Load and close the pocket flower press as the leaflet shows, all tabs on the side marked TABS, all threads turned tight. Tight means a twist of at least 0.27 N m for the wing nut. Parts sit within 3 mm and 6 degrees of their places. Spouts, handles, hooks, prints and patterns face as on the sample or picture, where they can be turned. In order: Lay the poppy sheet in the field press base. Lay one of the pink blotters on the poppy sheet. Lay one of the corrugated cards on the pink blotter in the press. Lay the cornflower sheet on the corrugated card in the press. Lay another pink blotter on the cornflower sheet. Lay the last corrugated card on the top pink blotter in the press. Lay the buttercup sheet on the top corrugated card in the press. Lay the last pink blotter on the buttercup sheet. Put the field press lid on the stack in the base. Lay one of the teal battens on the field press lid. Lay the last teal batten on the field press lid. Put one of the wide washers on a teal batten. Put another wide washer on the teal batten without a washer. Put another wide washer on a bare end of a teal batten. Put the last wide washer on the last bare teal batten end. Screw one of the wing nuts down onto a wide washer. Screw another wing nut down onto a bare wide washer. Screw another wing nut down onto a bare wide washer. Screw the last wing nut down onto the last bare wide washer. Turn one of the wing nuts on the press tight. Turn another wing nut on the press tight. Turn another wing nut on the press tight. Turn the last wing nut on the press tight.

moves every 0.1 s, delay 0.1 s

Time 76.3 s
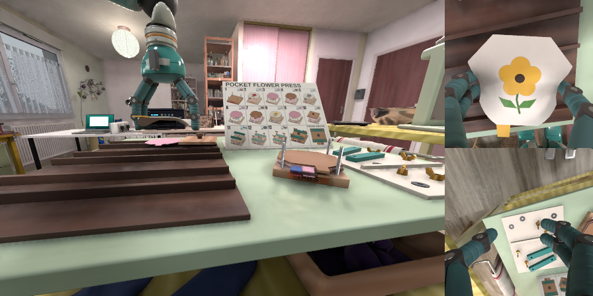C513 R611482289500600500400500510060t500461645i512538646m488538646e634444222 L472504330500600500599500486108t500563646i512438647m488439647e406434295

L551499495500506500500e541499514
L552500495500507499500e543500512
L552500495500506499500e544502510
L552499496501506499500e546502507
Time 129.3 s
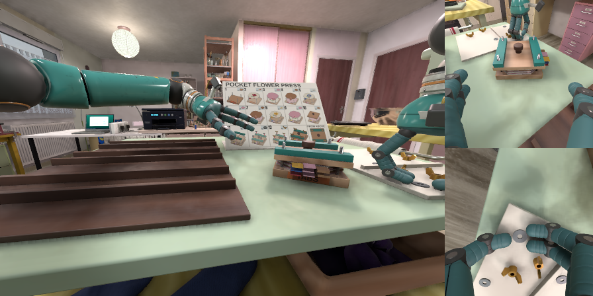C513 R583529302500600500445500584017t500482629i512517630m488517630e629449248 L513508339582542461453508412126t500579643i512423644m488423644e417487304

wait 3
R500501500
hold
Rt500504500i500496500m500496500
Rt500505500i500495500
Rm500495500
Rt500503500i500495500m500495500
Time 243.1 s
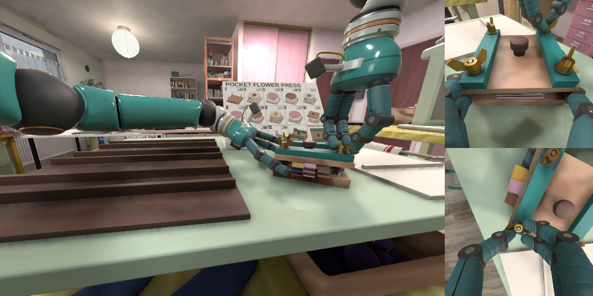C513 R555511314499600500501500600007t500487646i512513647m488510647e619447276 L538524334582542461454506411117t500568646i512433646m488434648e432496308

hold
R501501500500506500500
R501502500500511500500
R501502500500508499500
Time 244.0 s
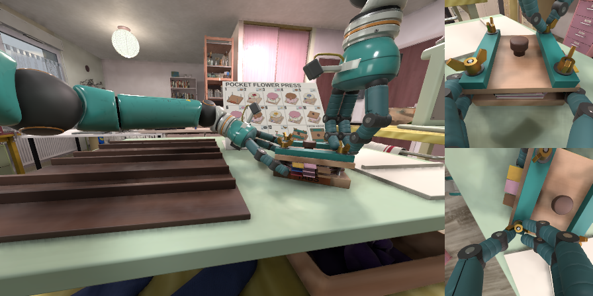C513 R553511307500600500512500599007t500487646i512513647m488510647e616447268 L536524328581542459453506412117t500568646i512433646m488434648e430496304

R501501499500516500500
R501501499500519500500
R501501500500519500500
R501501500500515499500
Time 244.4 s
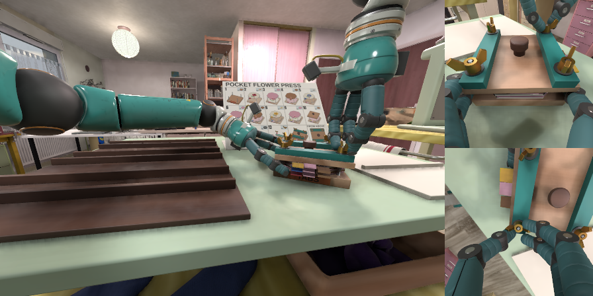C513 R553511307499600500532500595007t500487646i512513647m488510647e616447268 L536524328581542459452506412117t500568646i512433646m488434648e430496304

R501501500500511499500
R501501500500509500500
R500500500500498500500 L500500500500500500500i500514503m500537502
hold
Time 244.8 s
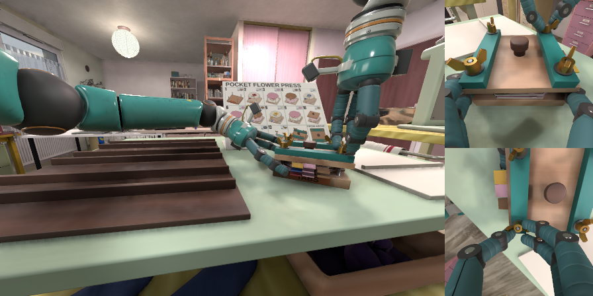C513 R552511307499600500541500591007t500487646i512512647m488510647e616447268 L536524327580542458451506413117t500568646i512433646m488434648e431496304

hold
R501500501
R501500501500503500500
R501500501500504500500
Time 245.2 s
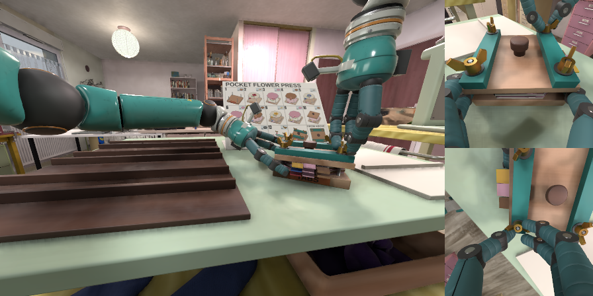C513 R555511313500600500535500594007t500487646i512512647m488510647e619447275 L538525333581543459453506412117t500568646i512433646m488434648e433496309

R502501502500508499500
R503501502500510499500
hold
hold
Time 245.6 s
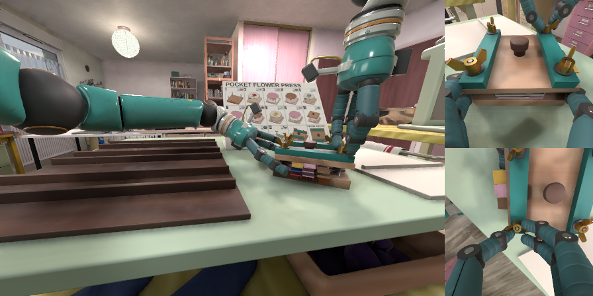C513 R553511307500600500543500591008t500486646i512511647m488510647e616447268 L537524327580542458451506413117t500568646i512433646m488434648e431496305

hold
R502501502500495500500t500502499m500502500
R503501502500486500500t500500499i500502500m500504500
R502499502500486499500t500497499i500505500m500507500
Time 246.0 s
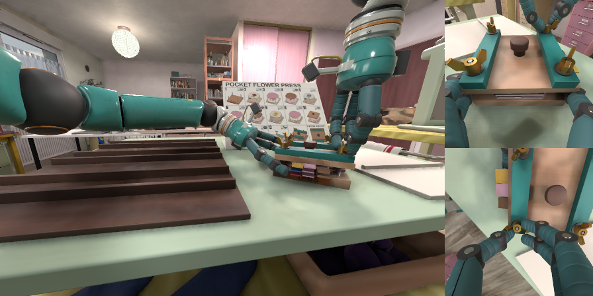C513 R553511307499600500534500594009t500485646i512511647m488511647e616447268 L537524327580543458451506413117t500568646i512433646m488434648e432496305

R502497502500488499500t500496499i500507500m500507500
R501490501500490500500t500496500i500507500
R500484501500491500500t500497500i500506500 Lt500469503
R498488505500483500500t500499500i500504500e496494502
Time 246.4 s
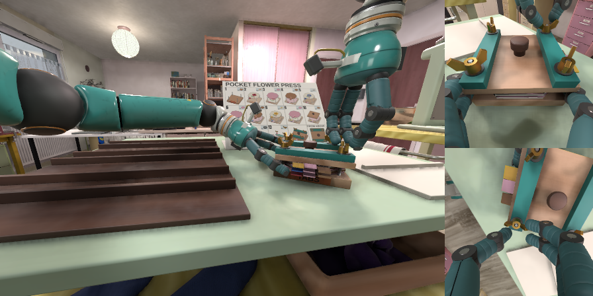C513 R556508314500600500514500599019t500481645i512517647m488517647e619448275 L538525333581542460454506412117t500568646i512433646m488435648e433496308

R495496509500471500500i500501500e494498506
R494499512500460500500i500499500e493503509 L500501501
R494499514500451500500e491504511 L500502501501499499500
R494500514500447500500 L499503501t500469503i500512503m500535503
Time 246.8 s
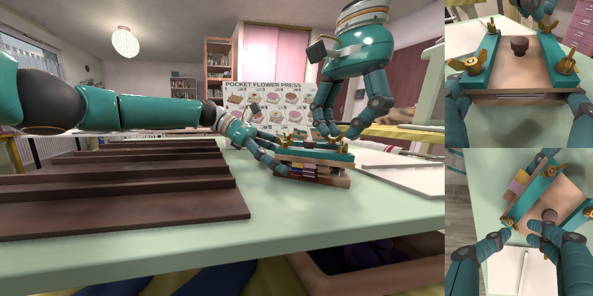C513 R554506318500600500466500594021t500481645i512519646m488518647e617447278 L538524334581542460454506412117t500568646i512434646m488435648e433496309

R493500514500447500500
R493500515500447500500 L500504501502499500500
R493499516500446500500e490503510
R493499516501446500500
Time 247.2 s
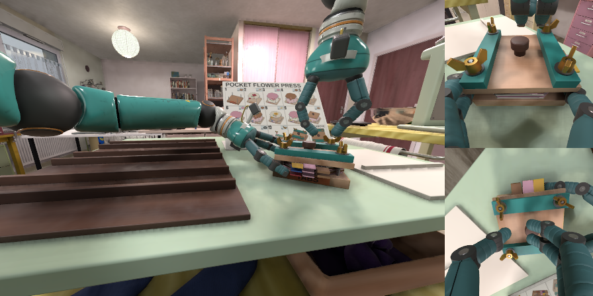C513 R549506318500600500409500542021t500481645i512518646m488518647e610450275 L536524328581542460453507412117t500568646i512434646m488435648e430496304

R493499516501446500500
R493500516500446500500
R493501516500446500500e489506510
R493500516500446500500e490503508
